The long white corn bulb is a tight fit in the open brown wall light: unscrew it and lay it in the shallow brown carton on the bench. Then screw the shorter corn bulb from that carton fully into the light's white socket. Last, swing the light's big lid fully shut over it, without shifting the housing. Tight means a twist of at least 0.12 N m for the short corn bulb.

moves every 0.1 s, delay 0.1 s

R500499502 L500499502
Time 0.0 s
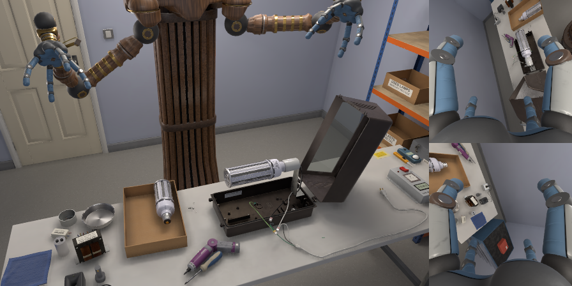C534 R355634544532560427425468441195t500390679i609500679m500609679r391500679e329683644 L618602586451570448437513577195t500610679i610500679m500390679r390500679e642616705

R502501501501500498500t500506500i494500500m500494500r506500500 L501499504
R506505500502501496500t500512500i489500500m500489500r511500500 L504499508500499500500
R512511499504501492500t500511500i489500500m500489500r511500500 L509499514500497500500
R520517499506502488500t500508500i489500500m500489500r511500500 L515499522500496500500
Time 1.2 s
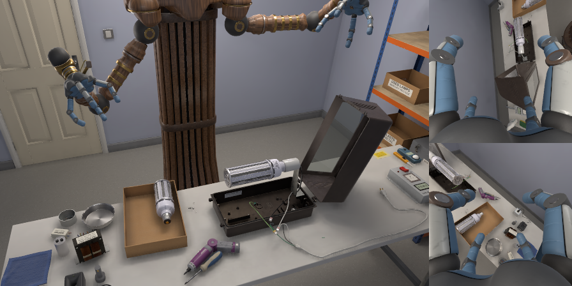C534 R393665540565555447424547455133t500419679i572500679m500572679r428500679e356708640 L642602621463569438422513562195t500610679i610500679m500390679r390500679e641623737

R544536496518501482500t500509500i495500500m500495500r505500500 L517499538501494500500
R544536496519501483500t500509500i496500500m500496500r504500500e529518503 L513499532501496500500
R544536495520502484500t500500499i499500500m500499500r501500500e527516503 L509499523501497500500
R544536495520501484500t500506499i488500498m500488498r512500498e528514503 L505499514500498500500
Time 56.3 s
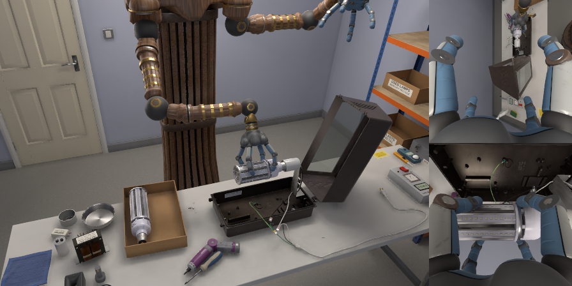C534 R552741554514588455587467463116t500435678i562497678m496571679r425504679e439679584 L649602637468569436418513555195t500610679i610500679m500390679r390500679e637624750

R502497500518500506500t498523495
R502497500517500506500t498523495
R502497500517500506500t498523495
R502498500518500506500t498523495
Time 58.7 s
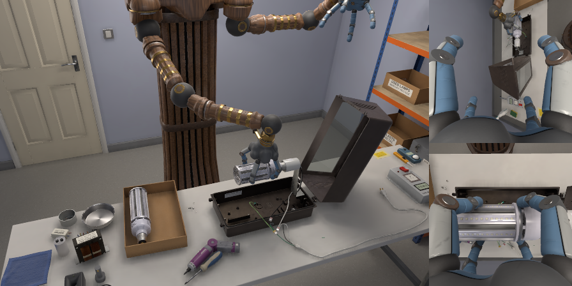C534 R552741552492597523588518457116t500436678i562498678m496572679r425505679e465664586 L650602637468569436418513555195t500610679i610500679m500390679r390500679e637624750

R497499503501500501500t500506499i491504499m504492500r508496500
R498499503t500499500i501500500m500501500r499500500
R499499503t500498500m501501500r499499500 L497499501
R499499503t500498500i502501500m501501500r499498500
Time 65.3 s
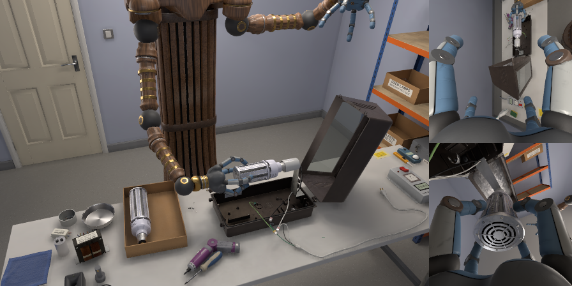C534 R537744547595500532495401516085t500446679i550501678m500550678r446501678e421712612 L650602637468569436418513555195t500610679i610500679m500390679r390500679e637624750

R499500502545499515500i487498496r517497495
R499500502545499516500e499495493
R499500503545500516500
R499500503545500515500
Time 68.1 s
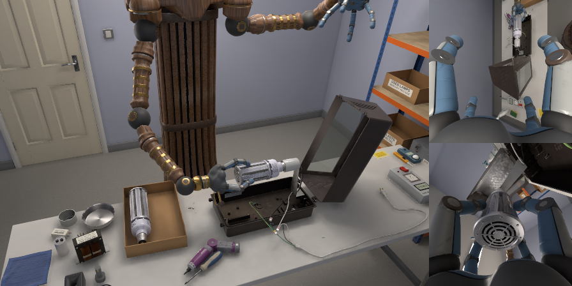C534 R538744547595501531469495595086t500444678i552499678m500550678r446499678e411703602 L650602637468569436418513555195t500610679i610500679m500390679r390500679e637624750

R498499501498500499500t500499500i502500500m500502500r499500500
R498499501497500499500t500498500i502500500m500502500r498500500
R498499501493500498500m500502500
R499498501477500492500e512508509
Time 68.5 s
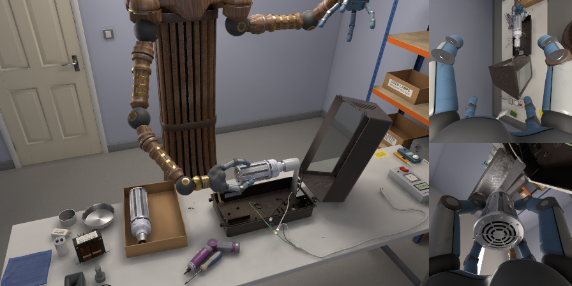C534 R538744547595500531469498595091t500442679i554499678m501552678r444499678e411704602 L650602637468569436418513555195t500610679i610500679m500390679r390500679e637624750

R499498501460500486500t500501500e521516518
R499499502452500484500i501500500m500502500r499500500e526518521
R499499502450500483500i502500500m500503500r499501500e526514518
R499499502451500483500m500503500e526510515
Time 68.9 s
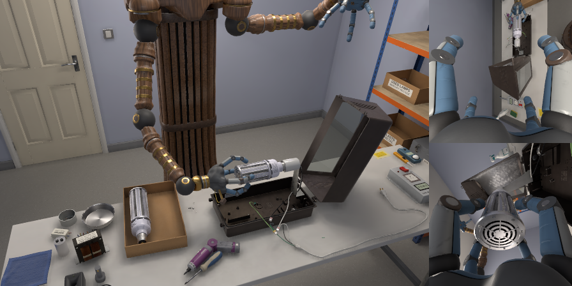C534 R538744547595500531474557578092t500442679i556499678m501554678r443499679e419711611 L650602637468569436418513555195t500610679i610500679m500390679r390500679e637624750

R499499501453500484500e525508512
R498499500454500484500
R498499500454500484500
R498498500454500484500
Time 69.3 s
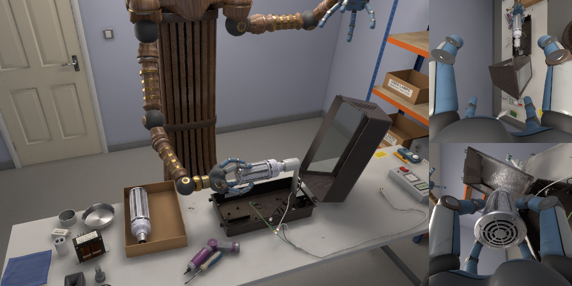C534 R538744547595500531491596528094t500443679i558500678m501556678r443500679e425714615 L650602637468569436418513555195t500610679i610500679m500390679r390500679e637624750

R498498501455500485500
R498498501455500485500i499500500
R499498501455500485500
R499499501455500484500
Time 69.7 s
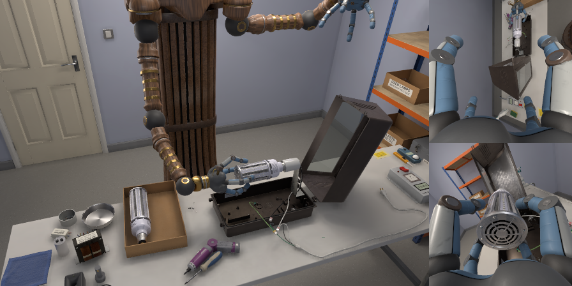C534 R538744547595500531516586452094t500443679i558500678m501556678r443500679e427714616 L649602637468569436418513555195t500610679i610500679m500390679r390500679e637624750

R499499501455500484500m500501500r499500500
R498499500455500485500
R498499501455500485500
R499499501455500485500
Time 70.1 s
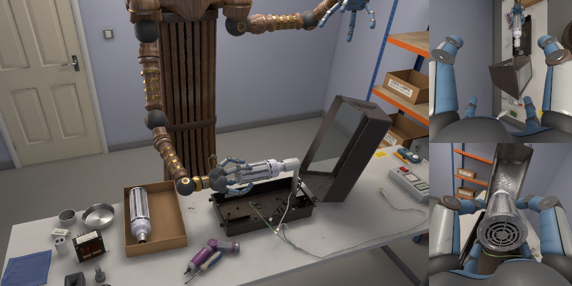C534 R538744547595500531530532410095t500443679i557500678m500557678r442500679e428714616 L650602637468569436418513555195t500610679i610500679m500390679r390500679e637624750

R499499501455500485500
R498498501454500485500
R498499501454500485500
R499499501455500485500t500499500i501500500e501496495
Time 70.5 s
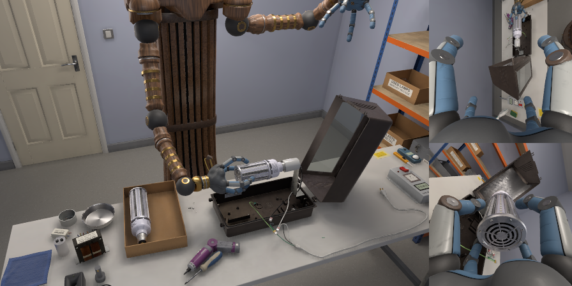C534 R538744547595500532529460413096t500443679i557500678m500558678r442500679e429714617 L650602637468569436418513555195t500610679i610500679m500390679r390500679e637624750

R499499501455499485500m500500501
R498499501455500485500
R498499501455500485500
R499499501455500485500i500500501
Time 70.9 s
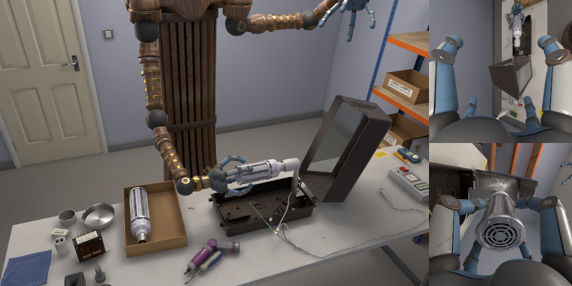C534 R538744547595500532514410460097t500442679i558500678m501558679r442500679e429714616 L650602637468569436418513555195t500610679i610500679m500390679r390500679e637624750

R499498501455500484500
R499499501455500484500
R498499501454500485500
R498499501454500485500
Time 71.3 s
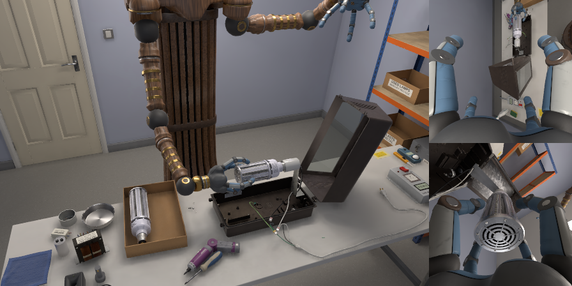C534 R538744547595500532491404527097t500442679i558500679m501558679r442500679e430714617 L650602637468569436418513555195t500610679i610500679m500390679r390500679e637624750

R498499501455500485500e499499497
R498499501455500485500
R498499501462500487500t500504500i495500500m499495500r504500500
R499499501478500492500
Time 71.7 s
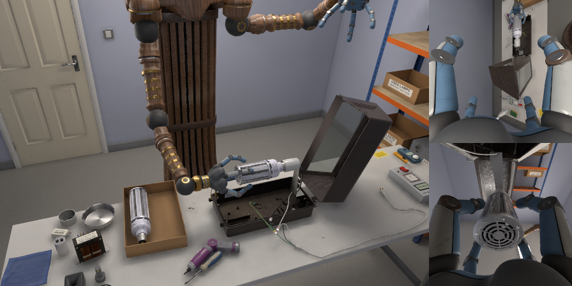C534 R538744547595501532474446580097t500442679i558500679m501558679r442500679e430715617 L650602637468569436418513555195t500610679i610500679m500390679r390500679e637624750

Rt500504500i495500500m500495500r504500500
R499499501499500500500t500501500r502500500
Rt500505499i492500498m500492498r508500498
Rt500510497i486500496m500486496r515500496
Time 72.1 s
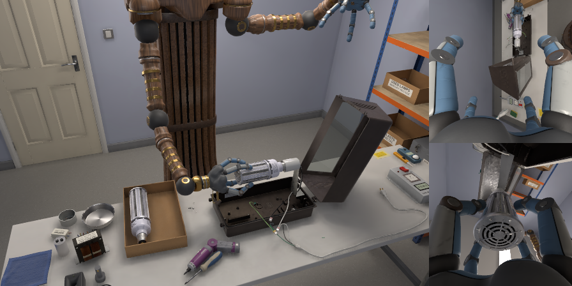C534 R538744547595501531472458586088t500445679i552500679m500552679r445500679e430715617 L650602637468569436418513555195t500610679i610500679m500390679r390500679e637624750

Rt500512497i484500495m500484495r518500495
R498499501507500502500
R498499501524500508500m500486496
R498499502538500513500
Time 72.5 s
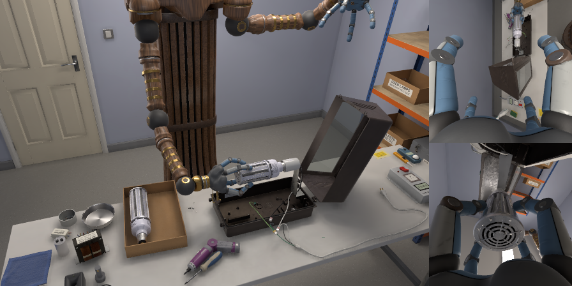C534 R538744547595501531475443578084t500446678i550499678m500550678r446500678e430715617 L650602637468569436418513555195t500610679i610500679m500390679r390500679e637624750

R498499502544500515500m499486496
R499499502545500515500
R499499502545500515500
R499499502544500515500e499496493
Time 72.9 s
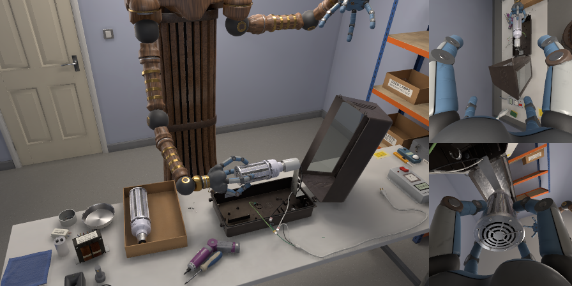C534 R538744547595500531493403524084t500446678i550500678m500550678r446500678e430715617 L650602637468569436418513555195t500610679i610500679m500390679r390500679e637624750

R499500502544499515500
R498500502544499515500
R498500502545500515500
R498500503545500515500
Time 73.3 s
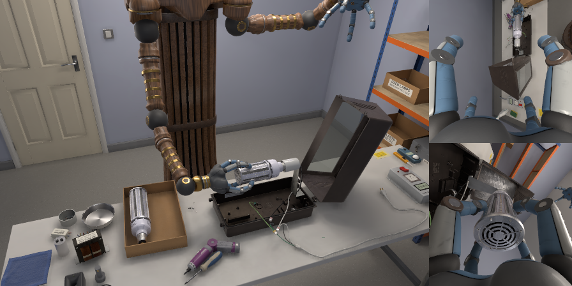C534 R538743547595500531514410458084t500447678i550500678m500551678r446501678e429714616 L650602637468569436418513555195t500610679i610500679m500390679r390500679e637624750

R498500503544499515500i486499496r517498496
R499500503544499515500
R498500504544499515500
R498500504545499515500e499498495
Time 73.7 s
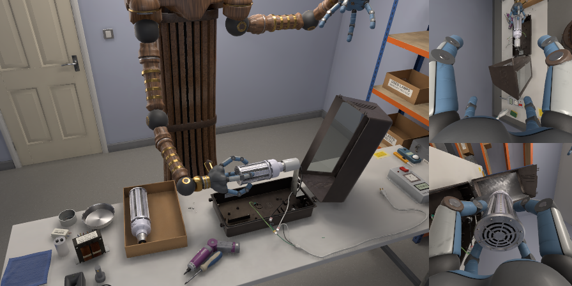C534 R538743547595500531529461413084t500448678i550501678m500552678r446501678e429714616 L650602637468569436418513555195t500610679i610500679m500390679r390500679e637624750

R498500504545499515500m500483495e498497495
R498500504544499515500
R498500504544499515500
R498500505545499515500
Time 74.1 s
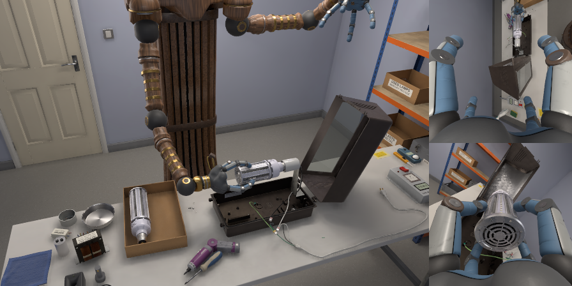C534 R539744546595500531530531409084t500448678i550501678m501552678r447502678e428714616 L650602636468569436418513555195t500610679i610500679m500390679r390500679e637624750

R498500505545499515500
R498499505544499514500
R498499505544499514500m497483495r516495495
R498499505545499515500e498497495
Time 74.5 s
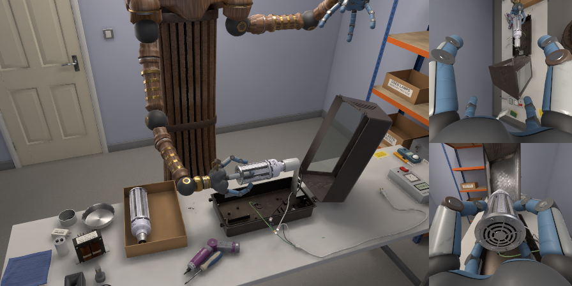C534 R539744547595500531516585451084t500448678i551501678m502552678r448502678e428714616 L650602636468569436418513555195t500610679i610500679m500390679r390500679e637624750

R497499505545499515500
R497499504544499514500
R497499504544499514500
R498498504545499515500i484500495m496485496r514496496
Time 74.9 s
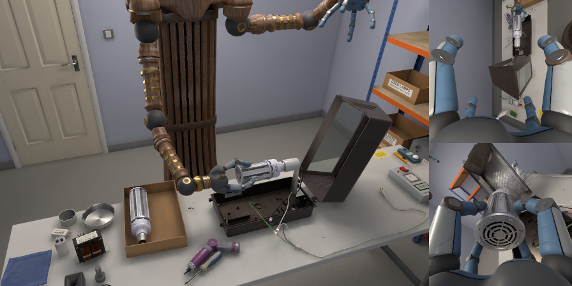C534 R539744547595500531495599516084t500447678i552500678m502551678r448500678e427714615 L650602637468569436418513555195t500610679i610500679m500390679r390500679e637624750

R498498504545499515500
R497498504544500514500
R497498503544500514500
R497498503544499514500e498495493
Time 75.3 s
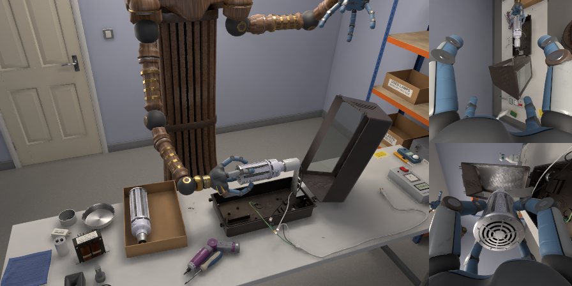C534 R539744547595500530476564573084t500446679i551499678m501550678r447499678e427714616 L650602637468569436418513555195t500610679i610500679m500390679r390500679e637624750

R498498502545499515500e494493489
R497498502545500515500
R497498502538500512500t500507498i491501498m499492498r510500498
R498498501521499507500t500501500i499500500m500499500r502500500e500494492
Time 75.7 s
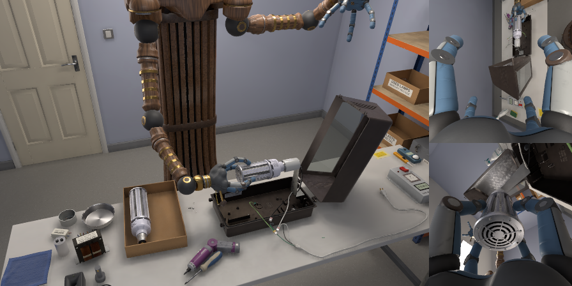C534 R539744548595500531469501595085t500445679i551499678m500549678r447498678e424714615 L650602637468569436418513555195t500610679i610500679m500390679r390500679e637624750

R498498501507499502500t500499500i501500500m501501500r500501500
R498499501500500500500t500499500i502500500m501501500r499500500
R498499501497500499500t500498500i502500500m500502500r498500500
R498499501497500499500t500498500i502500500m500503500r498500500
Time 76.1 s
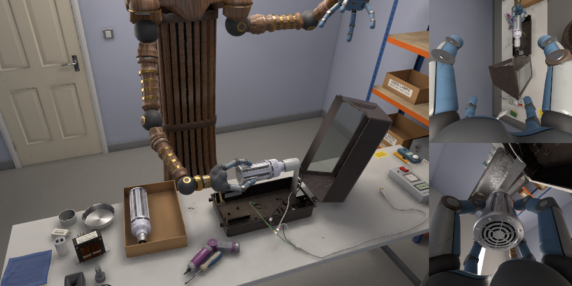C534 R539744548595500531469496595089t500443679i553499678m501551678r445498679e423713614 L650602637468569436418513555195t500610679i610500679m500390679r390500679e637624750

R498499501491500497500t500498500i502500500
R499499501474500491500
R499499501460500486500t500501500i503501500m500504500r499501500e510499500
R499499501455500485500t500501500m499504500r499501500
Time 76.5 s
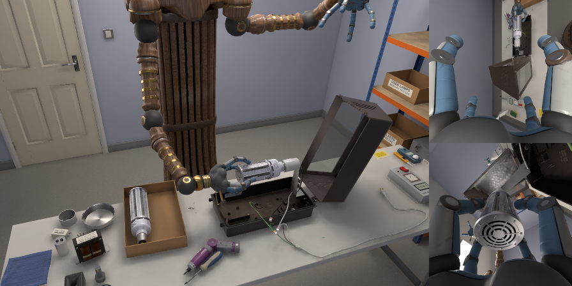C534 R539744548595500531470524592093t500441679i555499678m501554678r443499679e424713614 L650602637468569436418513555195t500610679i610500679m500390679r390500679e637624750

R498499501454500485500r499501500
R498498501454500485500i501500500
R498499501455500485500
R499499501455500484500m500501500r499500500
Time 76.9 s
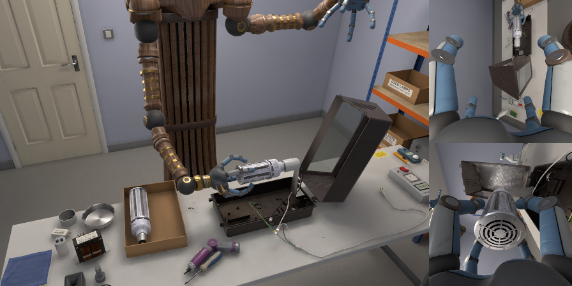C534 R539744548595500531485587546096t500442679i557500678m500557678r443500679e426714616 L650602637468569436418513555195t500610679i610500679m500390679r390500679e637624750

R499499501455499484500i501500500
R499499501455499485500
R498499501455500485500
R498499501455500485500
